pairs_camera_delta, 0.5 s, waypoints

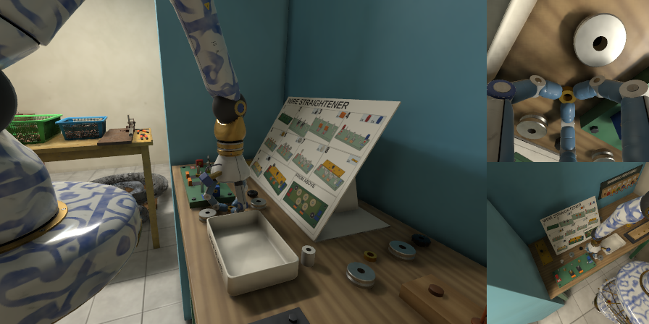R -29 122 570, 0 95 30, -49 -26 83, 16, tips 0 -16 131, 14 8 131, -13 8 131. Base. Camera 280, 1 -96 -29

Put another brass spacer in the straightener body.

position x=+0 y=-48 z=-15 rotation rx=-0.1 ry=+0.1 rz=+0.0 grip=-15 thumb thumb_x=+0 thumb_y=+1 thumb_z=+0 index index_x=-4 index_y=-2 index_z=-1 middle middle_x=+3 middle_y=-2 middle_z=-1 | base forward=+0 left=+0 turn_left=+0.0
